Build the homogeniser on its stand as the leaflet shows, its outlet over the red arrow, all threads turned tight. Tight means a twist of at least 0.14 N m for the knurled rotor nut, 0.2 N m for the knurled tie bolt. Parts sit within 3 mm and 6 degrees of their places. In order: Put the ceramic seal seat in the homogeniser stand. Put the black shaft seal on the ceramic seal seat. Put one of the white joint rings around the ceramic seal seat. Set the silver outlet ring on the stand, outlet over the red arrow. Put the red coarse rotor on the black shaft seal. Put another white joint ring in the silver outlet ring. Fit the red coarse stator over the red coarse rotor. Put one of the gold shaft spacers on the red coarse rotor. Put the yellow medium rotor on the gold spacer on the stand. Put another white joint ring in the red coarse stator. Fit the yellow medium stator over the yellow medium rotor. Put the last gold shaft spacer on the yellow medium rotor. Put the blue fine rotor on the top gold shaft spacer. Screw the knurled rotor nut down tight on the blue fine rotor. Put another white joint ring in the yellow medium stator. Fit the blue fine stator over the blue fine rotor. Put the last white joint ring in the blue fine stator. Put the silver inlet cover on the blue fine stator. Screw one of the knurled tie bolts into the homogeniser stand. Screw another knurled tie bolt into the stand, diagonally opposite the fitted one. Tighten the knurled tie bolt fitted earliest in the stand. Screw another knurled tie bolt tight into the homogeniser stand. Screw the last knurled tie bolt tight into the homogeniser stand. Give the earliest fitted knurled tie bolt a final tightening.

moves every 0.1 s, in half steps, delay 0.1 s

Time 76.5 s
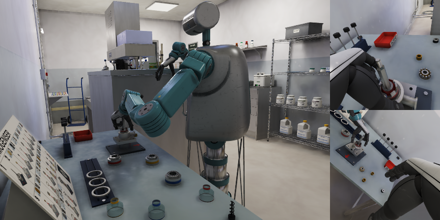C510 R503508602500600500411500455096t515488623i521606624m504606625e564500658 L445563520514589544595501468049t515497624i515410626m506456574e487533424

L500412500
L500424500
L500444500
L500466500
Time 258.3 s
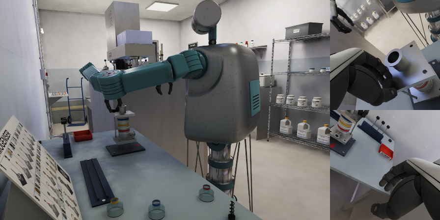C510 R499531599500600500402500481038t514520624i524573625m507573625e583490644 L433543524500600501421500439019t517470624i524436625m505436625e451508455

L501500496498384501500
L501500498500378500500e534482401
L501500502500384500500t501498499
L502500501502390499500t500499500i500499500m501499500
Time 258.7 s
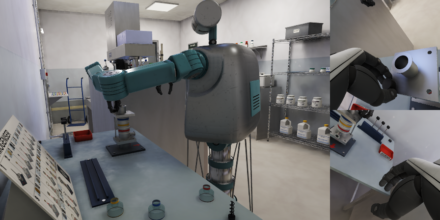C510 R499531598499600500402499481038t514520624i524573625m507573625e583490644 L433543524500600499474499403020t515470624i524435625m505435625e456507439

L502500499502396501500t501490498i500504499m501504499
L502500499502400501500t502480494i499508498m500508497e508510491
L501498502502424501500t503476491i499512496m500512495e501530512
L499500502502496499500i498511497
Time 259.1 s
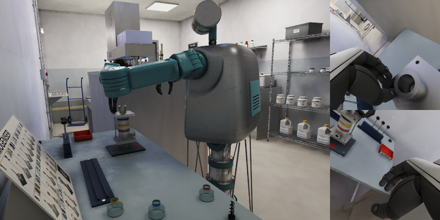C510 R499531599499600500402499481038t514520624i524573625m507573625e583490645 L434543523500600499548499412018t515468624i524435625m506435625e459505432

L498500501500566500500t503477492i498511497
L498498501500598500500
L499498502500604500500
L499500502500608500500
